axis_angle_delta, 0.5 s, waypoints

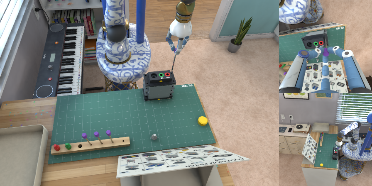R 321 260 297, 1 0 -100, 62 79 1, 12, tips 0 -12 146, 13 8 146, -13 7 146. Base. Camera 959 6 873, -59 9 -81, 12 99 2

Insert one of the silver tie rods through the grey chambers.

position: 0.0 0.0 -8.1; rotation: 0.10 -1.00 0.00 1.1; gripper: 0.0; thumb: 0.0 1.3 -0.7; index: -1.8 -0.9 -1.1; middle: 1.8 -1.0 -1.1
base: 0.0 0.0 0.0
